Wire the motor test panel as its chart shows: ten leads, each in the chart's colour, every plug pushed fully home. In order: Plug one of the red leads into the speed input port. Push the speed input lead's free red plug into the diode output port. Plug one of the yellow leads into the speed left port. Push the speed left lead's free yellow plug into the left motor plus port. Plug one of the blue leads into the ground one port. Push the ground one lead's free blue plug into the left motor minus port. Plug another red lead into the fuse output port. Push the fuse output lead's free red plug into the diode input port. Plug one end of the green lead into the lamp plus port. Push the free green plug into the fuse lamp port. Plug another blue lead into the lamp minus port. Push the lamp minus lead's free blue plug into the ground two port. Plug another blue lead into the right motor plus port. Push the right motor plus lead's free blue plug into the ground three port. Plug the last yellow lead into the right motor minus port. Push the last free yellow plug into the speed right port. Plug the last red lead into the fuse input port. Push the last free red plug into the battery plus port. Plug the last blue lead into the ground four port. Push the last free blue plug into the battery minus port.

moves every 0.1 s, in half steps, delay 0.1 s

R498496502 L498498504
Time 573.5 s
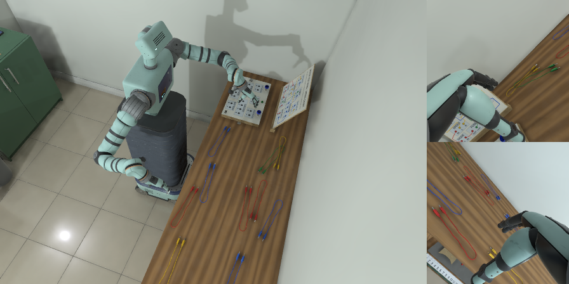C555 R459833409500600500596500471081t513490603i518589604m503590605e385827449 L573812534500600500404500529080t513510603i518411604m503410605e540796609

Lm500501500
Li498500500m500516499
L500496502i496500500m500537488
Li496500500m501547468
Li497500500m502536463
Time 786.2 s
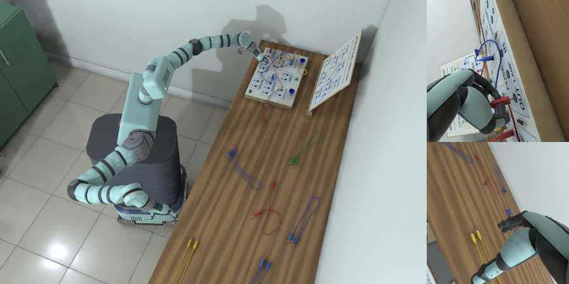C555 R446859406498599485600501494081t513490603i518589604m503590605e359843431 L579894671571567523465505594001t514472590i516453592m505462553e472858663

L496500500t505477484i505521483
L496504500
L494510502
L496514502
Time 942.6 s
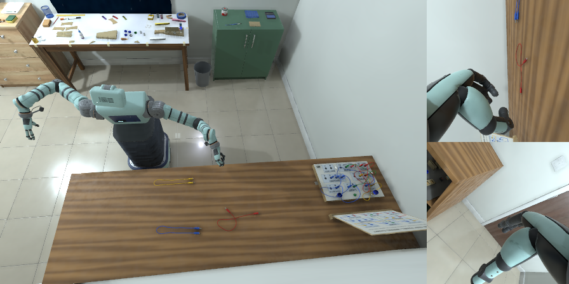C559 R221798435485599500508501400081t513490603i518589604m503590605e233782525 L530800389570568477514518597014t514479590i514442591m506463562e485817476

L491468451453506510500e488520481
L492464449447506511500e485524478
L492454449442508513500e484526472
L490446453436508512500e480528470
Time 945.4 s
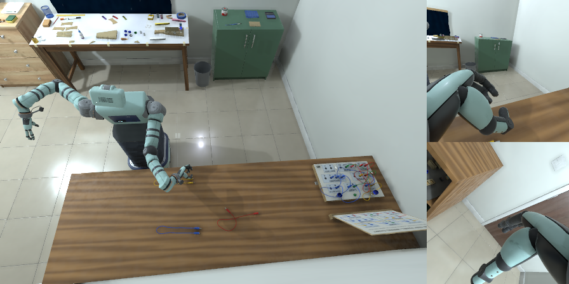C559 R220798435485599500508501400081t513490603i518589604m503590605e233782525 L477816376577563508505506400014t514479590i514442591m506463562e409809410

L448510482490502517500e480480498
L468506491493500512500e489486498
L486502497e497492498
hold
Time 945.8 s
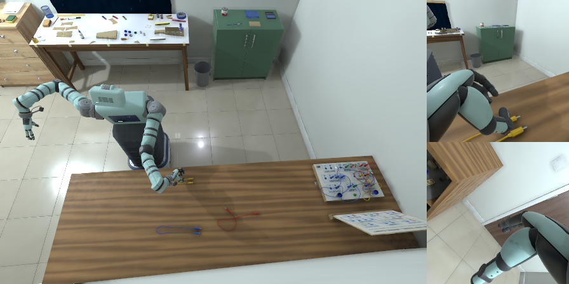C559 R220798435485599500508501400081t513490603i518589604m503590605e233782525 L466819372570571503504500400014t514479590i514442591m506463562e403805410

hold
hold
hold
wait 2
L502500504
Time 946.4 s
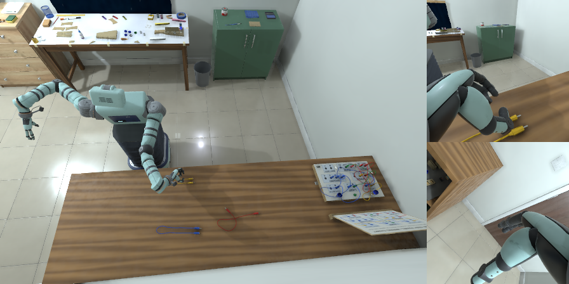C559 R220798435485599500508501400081t513490603i518589604m503590605e233782525 L466819372570572503504500400014t514479590i514442591m506463562e403805410

hold
hold
hold
L501516503
L501538503
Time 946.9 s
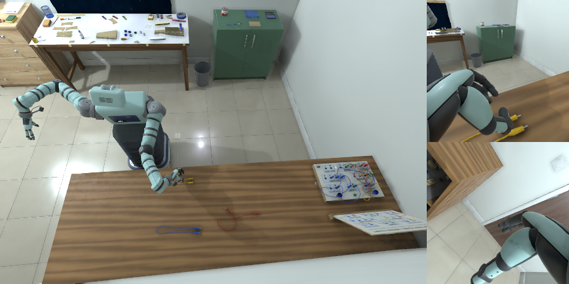C559 R220798435485599500508501400081t513490603i518589604m503590605e233782525 L466819372570572503504500400014t514479590i514442591m506463562e403805410

L502556504502502501500
L502566504
L501556503
L501536503
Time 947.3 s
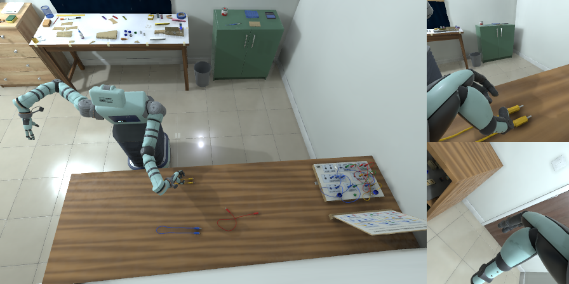C559 R220798435485599500508501400081t513490603i518589604m503590605e233782525 L466831372569572503503501400014t514479590i514442591m506463562e404812412

L501516503
hold
L502498504
L502498504
L503502502
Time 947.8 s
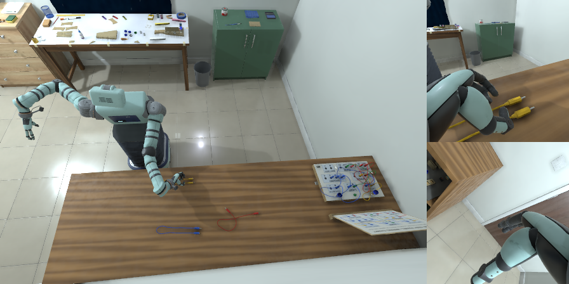C559 R220798435485599500508501400081t513490603i518589604m503590605e233782525 L466836372569572503503501400014t514479590i514442591m506463562e405815413

L510520494500496500500
L519538490500492500500
L519536495499494502500
L518522501
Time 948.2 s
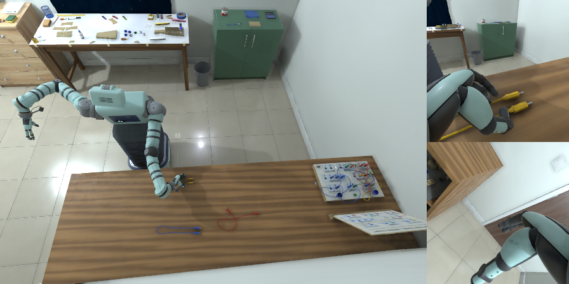C559 R220798435485599500508501400081t513490603i518589604m503590605e233782525 L468841371570572505507501400014t514479590i514442591m506463562e411814412

L523510504
L529500505
L534496505
L532498505
